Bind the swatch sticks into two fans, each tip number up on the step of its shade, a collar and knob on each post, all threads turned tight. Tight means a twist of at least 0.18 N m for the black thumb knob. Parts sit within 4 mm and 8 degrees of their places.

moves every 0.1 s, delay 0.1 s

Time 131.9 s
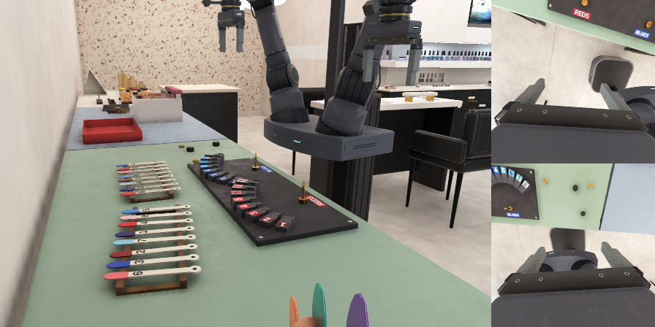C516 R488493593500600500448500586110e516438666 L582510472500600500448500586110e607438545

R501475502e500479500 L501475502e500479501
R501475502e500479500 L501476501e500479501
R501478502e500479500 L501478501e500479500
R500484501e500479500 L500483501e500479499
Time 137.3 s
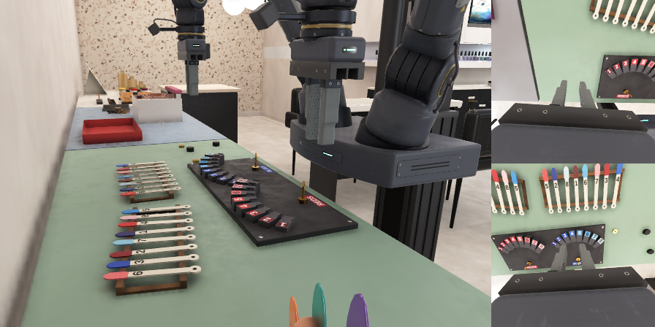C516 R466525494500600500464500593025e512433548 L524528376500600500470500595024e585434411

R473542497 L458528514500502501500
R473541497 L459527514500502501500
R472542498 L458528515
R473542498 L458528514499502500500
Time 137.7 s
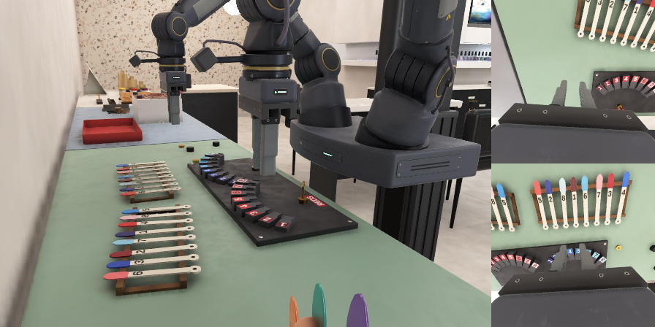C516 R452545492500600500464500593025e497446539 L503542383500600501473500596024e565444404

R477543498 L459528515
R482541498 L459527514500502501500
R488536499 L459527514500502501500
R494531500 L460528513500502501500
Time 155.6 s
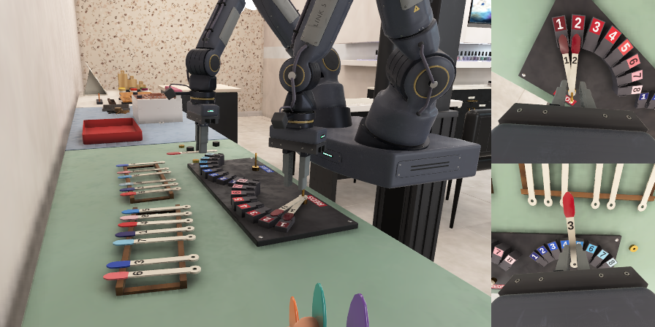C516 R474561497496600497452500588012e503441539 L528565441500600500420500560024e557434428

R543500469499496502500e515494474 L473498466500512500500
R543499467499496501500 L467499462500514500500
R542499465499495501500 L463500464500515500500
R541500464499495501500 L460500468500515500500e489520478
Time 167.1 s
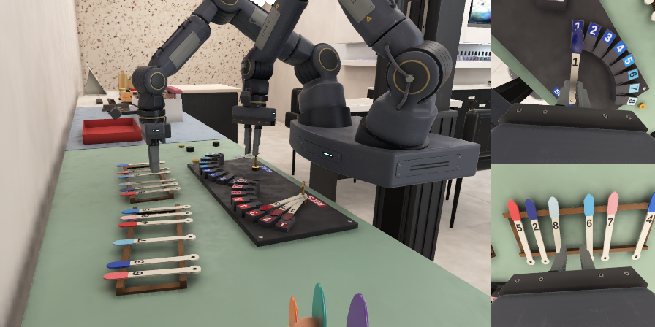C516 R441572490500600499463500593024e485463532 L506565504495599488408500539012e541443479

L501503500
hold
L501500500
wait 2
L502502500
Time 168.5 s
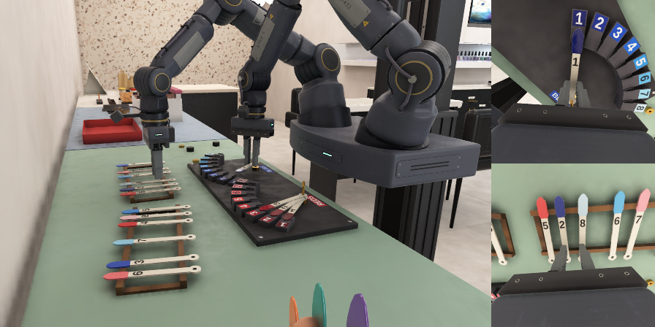C516 R447572476500600500463500593024e487464524 L506573504498600496408500539012e536447477

R503499495 L501507500503500499512
L501504500
hold
L501500499
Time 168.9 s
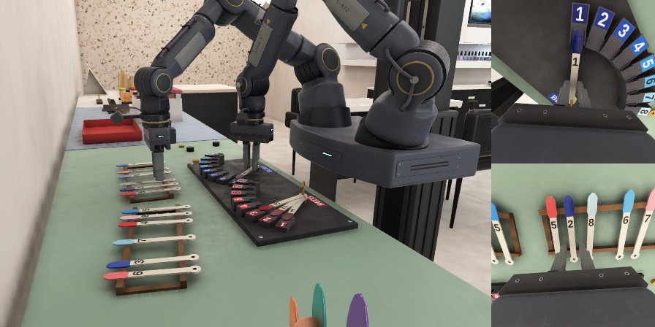C516 R448572474500600500463500593024e488465521 L506575504500600500408500539020e533449475

L501498499
L501491500
L501481500
L501472496500501500500
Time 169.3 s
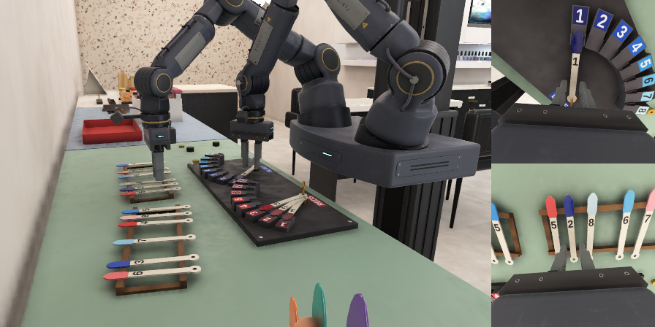C516 R448572474500600500463500593024e488465521 L506573504500600500408500539024e533448474

L501468491500503499500
L500477480500506499500
L499489468500509500500
L496497456500512500500e499497461
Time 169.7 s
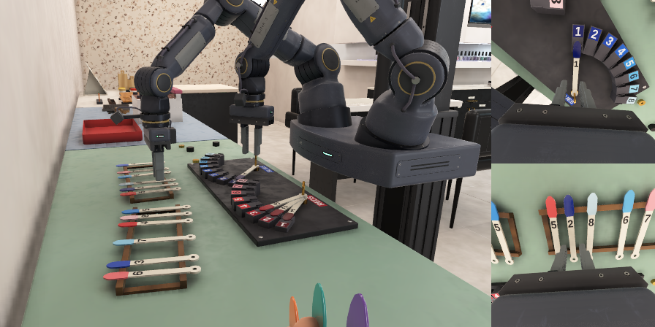C516 R448572474500600500463500593024e488465521 L505562496500600500411500546024e539441463

L494500450500515500500
L492500448500516500500
L489499448500516500500
L486499449500516500500
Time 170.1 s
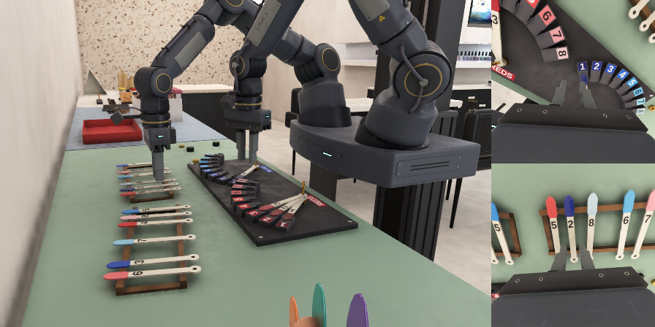C516 R448572474500600500463500593024e488465521 L502562478500600500422500562024e538441450

L483499450500516500500
L481500453499516500500
L478500453499517500500
L476499456500517500500
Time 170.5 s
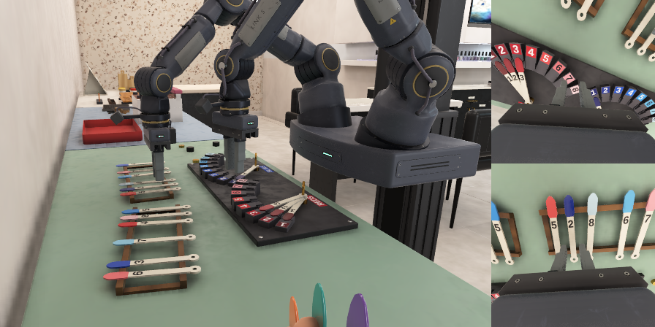C516 R448572474500600500463500593024e488465521 L494562457500600500439500579024e539444434

L474499457500516501500
L470499458500516501500
L468500460500516500500
L465503461500516500500e488528478
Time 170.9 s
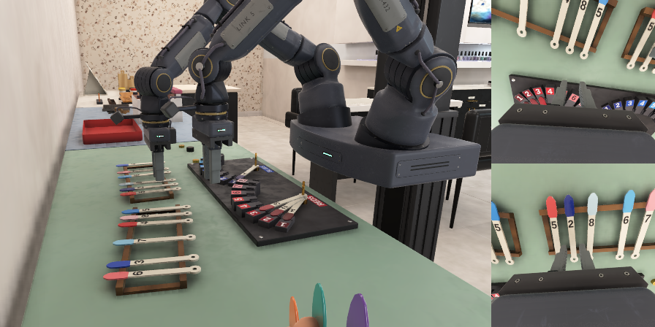C516 R448572474500600500463500593024e488465521 L482562438500600500459500591024e539450422

L465508463499516500500e485532482
L469516470499514501500
L474522477500511501500
L483520486500506500500
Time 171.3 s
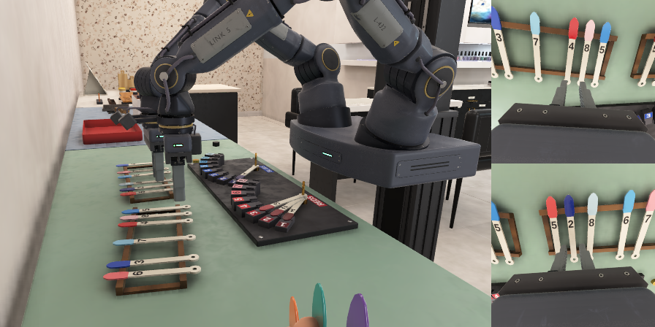C516 R448572474500600500463500593024e488465521 L468567424500600500480500598024e533463414

L491513493499503500500
L497506498
hold
L501499501500500501500
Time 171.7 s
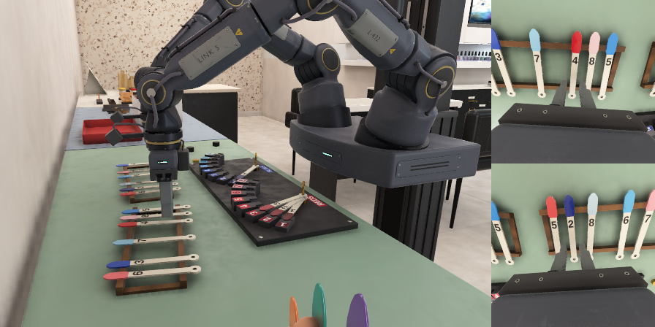C516 R448572474500600500463500593024e488465521 L464573421501600500484500599024e529470413

hold
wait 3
R501499501 L501499501
R501500502 L500499502
hold
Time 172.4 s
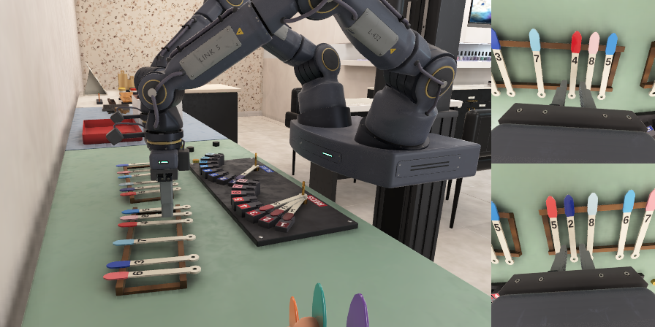C516 R448572474500600500463500593024e488465521 L464573421500600500484500599024e529470413

hold
hold
R501501500
R501504499
R501508500
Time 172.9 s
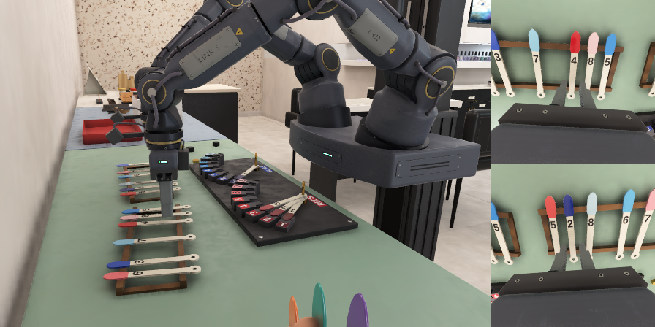C516 R448573474500600500463500593024e488465521 L464572421500600500484500599024e529470413

R501510500
R501509501
R501506501
R501503501
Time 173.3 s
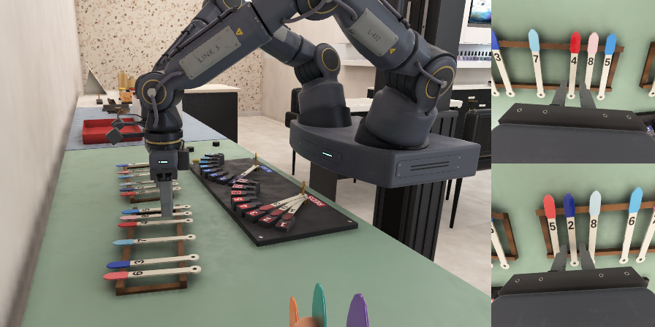C516 R448577474500600500463500593024e487467520 L464573421500600500484500599024e529470413

hold
hold
R501499500500500500476
hold
hold
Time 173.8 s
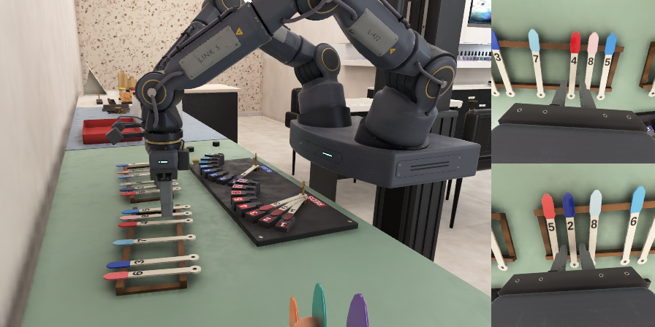C516 R448578474500600500463500593024e487468520 L464572421500600500484500599024e529470413

hold
hold
hold
R500498501
R500491501
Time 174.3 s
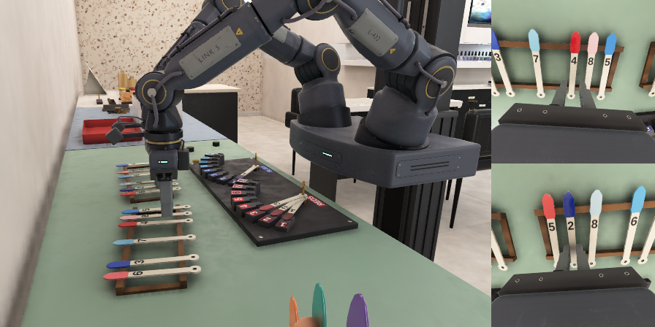C516 R448578474500600500463500593012e487468520 L464573421500600500484500599024e529470413

R502482501
R508472504499499500500
R514466508499496501500
R524469514499493502500
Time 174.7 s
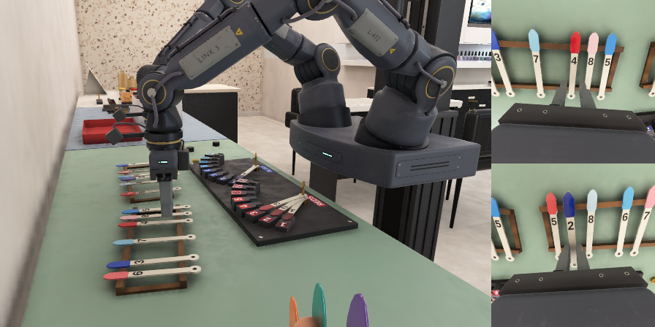C516 R450569475500600499462500593012e488463522 L464573421500600500484500599024e529470413

R535479520499490502500
R543489525499488502500e516472524
R547496527499486502500
R549499528499485502500
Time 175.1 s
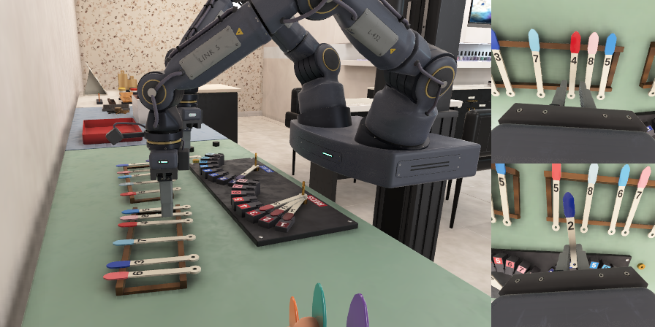C516 R465561483496600497448500585012e496449531 L464573421500600500484500599024e529470413

R549499528498486502500
R550500528498486502500
R548500528498486502500
R547500527498486502500 L501499500
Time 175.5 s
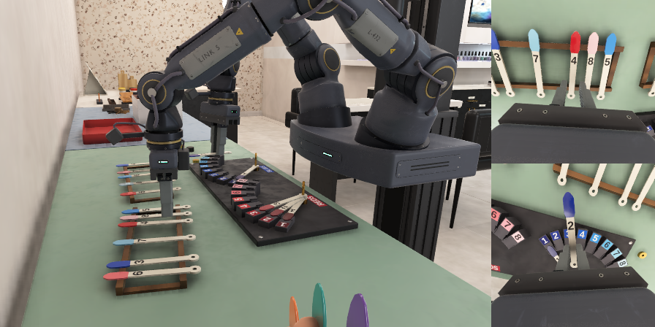C516 R485561495493600493431500572012e505439539 L464572421500600500484500599024e529470413

R543500524498488501500
R534502519499491501500
R525504514499493501500
R513505507
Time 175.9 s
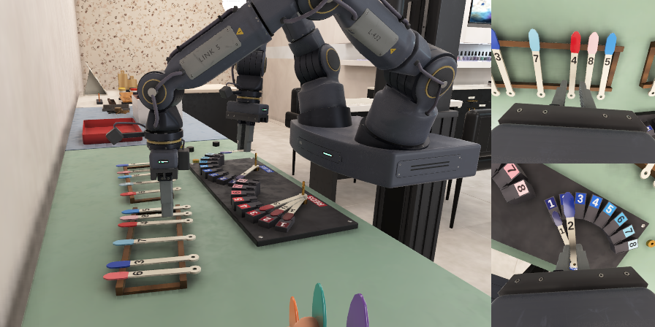C516 R502562504492599490420500560012e514433542 L464572421500600500484500599024e529470413

R505504503
hold
hold
hold
L501501500
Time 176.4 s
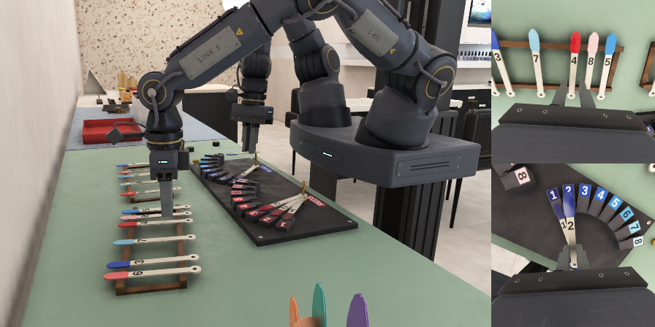C516 R504563505492599489419500559012e515432539 L464572421500600500484500599024e529470413

R500500500 L502504500500499500500
R500501501 L502508500
R501502501 L502511500
R501503500 L501510500
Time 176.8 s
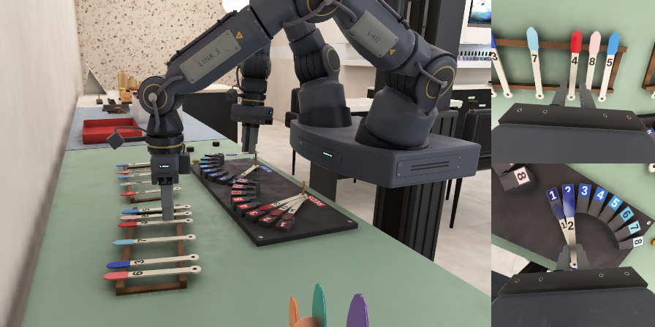C516 R503564505492599489419500559012e515432539 L464575421500600500484500599024e528471413

R501504500 L501507500500500500476
R501504501500499500500
R502503502
hold
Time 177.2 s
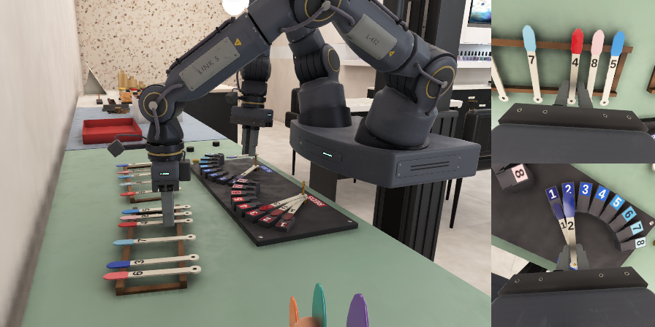C516 R503566505493599489419500558012e514433536 L464578421500600500484500599012e527473413

hold
hold
R501500501
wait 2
R501502501 L501491501
R501504501 L502482501
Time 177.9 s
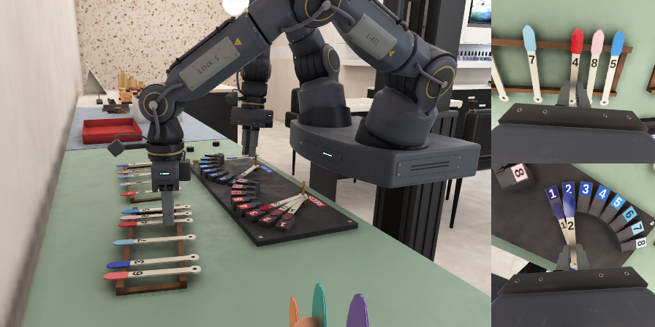C516 R504566505493599489419500558012e514433536 L464577421500600500484500599012e527473413

R501505501501500500500 L506471503500499501500
R501507501502500499500 L513465506500498501500
R501509501503500498500 L523470510500497501500
R500510501505500497500 L533479514499495501500
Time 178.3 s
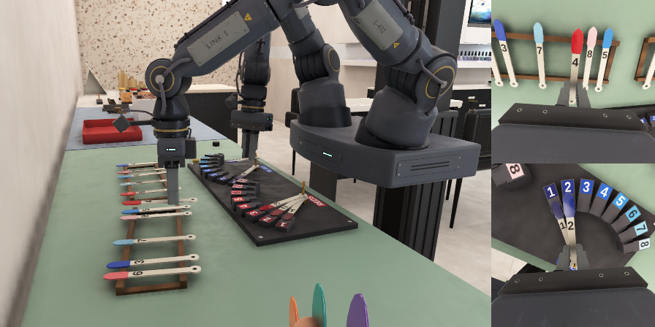C516 R503569505494599491419500558012e513435532 L468565422499600500482500598012e532464414

R501510501505500497500 L540490516499494502500e524472501
R501510500505500497500 L543496519500494502500
R501508500504500497500 L546499519500493502500
R501506500502500498512 L545499519499493502500
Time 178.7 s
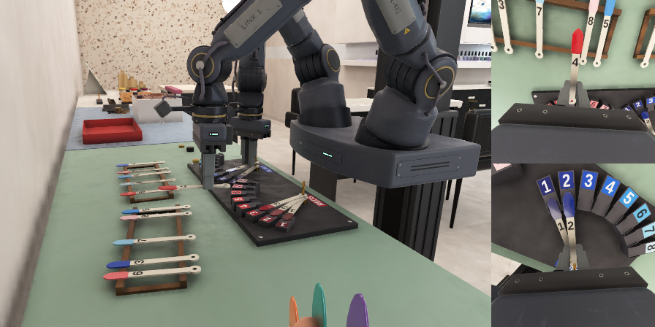C516 R504573505498600498419500558012e508439530 L485562429496600499473500596012e542452414

R500503501501500499500 L545499519499493502500
R500502500 L546499519499493502500
L546499519499493503500
R501498501 L545500519499493503500
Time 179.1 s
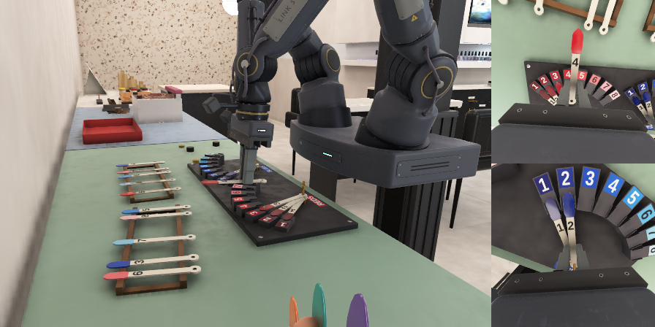C516 R503575505500600500419500558024e505441529 L506561438491600496462500592012e553439423

R501489501 L544500518499493502500
R500480500 L540500516499494501500
R498473498500501500500 L531502513500496501500
R494471495500502500500 L522504510500497501500
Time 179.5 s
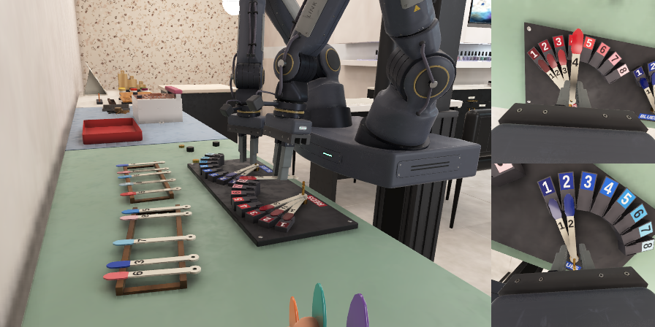C516 R503569505500600500419500559024e507439534 L522562444489599494455500589012e557433430

R484480488500505500500 L512505505
R475492481500509500500 L505503502
R465499473500512500500e483513491 L501502500e497501499
R459500468500514500500 Le498501498
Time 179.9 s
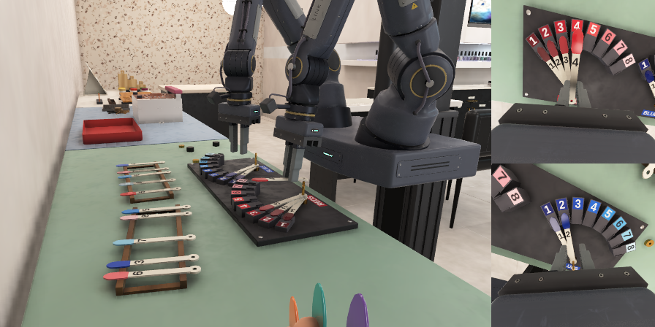C516 R495562499500600500425500566024e508437540 L526563446489599494453500588012e556432435

R456500467500515500500
R456499466500515500500
R457499467499514501500
R456500466499515501500
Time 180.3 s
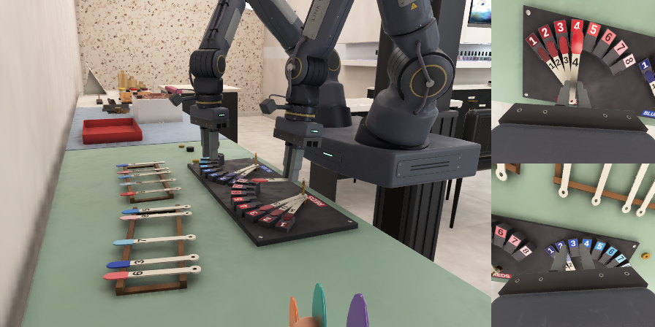C516 R476562485501600500441500581024e500445533 L526564446489599494453500588012e556432434

R456503467500515501500
R457508467500514501500
R464516472500512501500
R471522478500510500500
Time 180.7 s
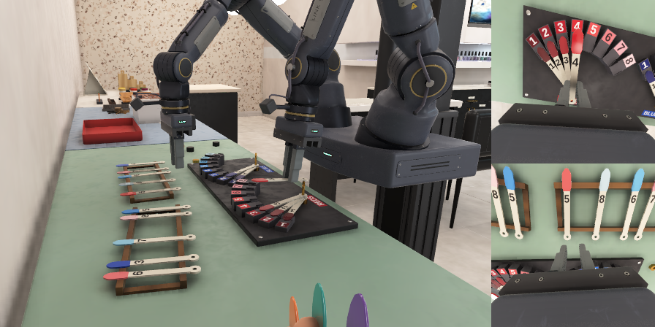C516 R458565471500600500459500591024e493455523 L526564446489599494453500588012e556432434

R482520487499506500500
R491513494499503501500
R497505498
hold
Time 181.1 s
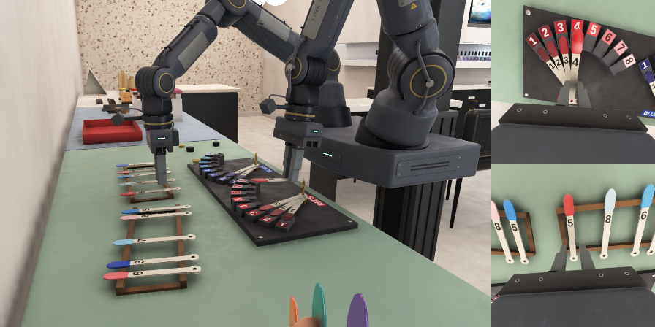C516 R451572466500600500467500594024e489466516 L526564446489599494453500588012e556432434

hold
R501502500
R501505500 L501500500
R501508500 L501502500
R501510500 L501503500
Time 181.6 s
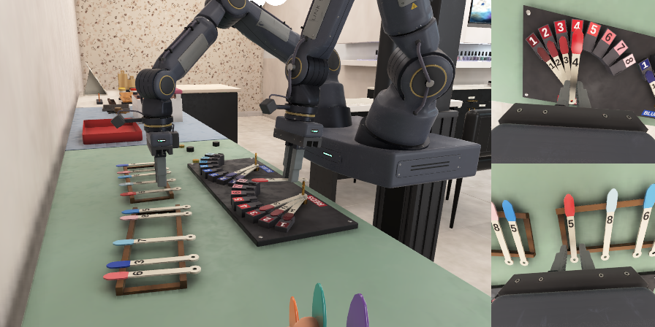C516 R451573465500600500466500594024e489467516 L526564446489599494453500588012e556432434

R501509501 L501503501
R501506501500500500476 L501503501
L501503501
L502503501
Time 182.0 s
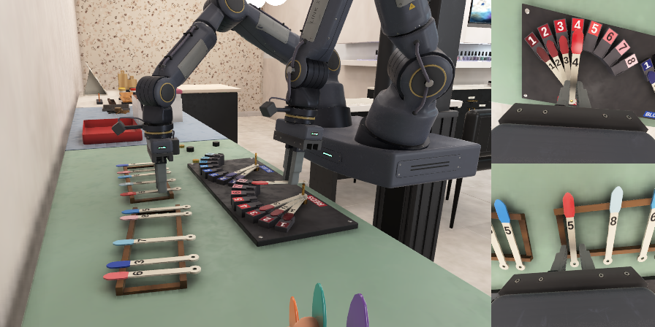C516 R451577465500600500466500594024e488470515 L526565446489599494453500588012e554433436

hold
hold
hold
hold
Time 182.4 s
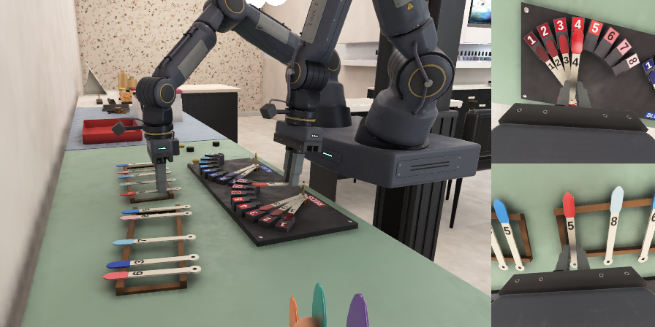C516 R451577465500600500466500594012e488470515 L526566446489599494453500588012e553433437

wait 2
L501502501
L501504501
L501506501
L501507501501499499500
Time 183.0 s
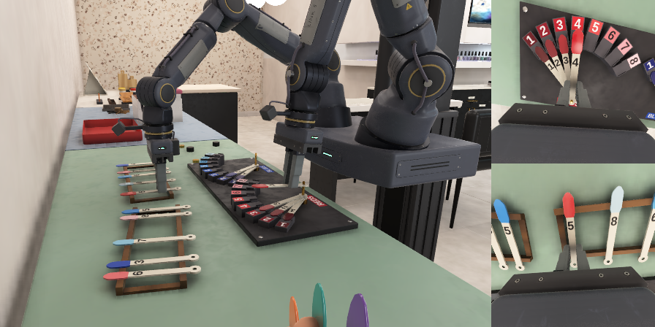C516 R451577465500600500466500594012e488470515 L526567446489599494453500588012e552433438

L501508500502500497500
R501500500 L501508500503500495500
L501508500503500494500
L501507501503500495500
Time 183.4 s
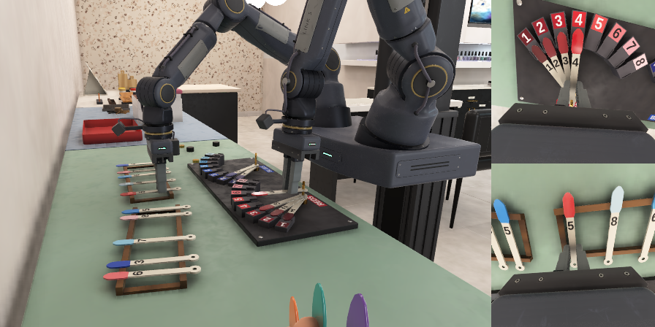C516 R451577465500600500466500594012e488470515 L526570446494600497453500588012e548437434

L500505501502500496500
L500504501501500497512
L501503501501500498500
L501501500
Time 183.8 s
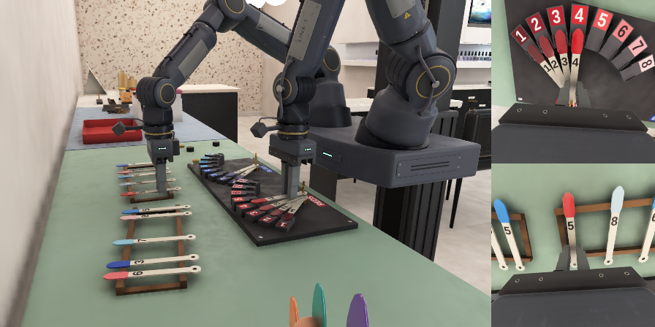C516 R451577465500600500466500594012e488470515 L526573446500600500453500588012e546441428

hold
R500498501 L500498500
R500491501 L501489501
R502482501 L500479500
